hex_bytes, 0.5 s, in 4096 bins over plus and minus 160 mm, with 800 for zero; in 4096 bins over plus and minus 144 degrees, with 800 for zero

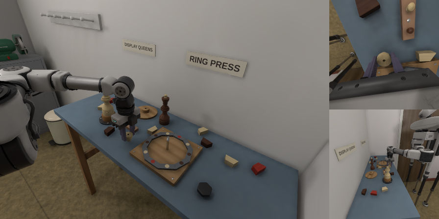R -136 452 518, 0 100 1, 58 0 81, 37. Base. Camera 498, 2 52 85, 100 -5 0

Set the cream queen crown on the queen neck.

AD590947E7FF800709FFF800800800
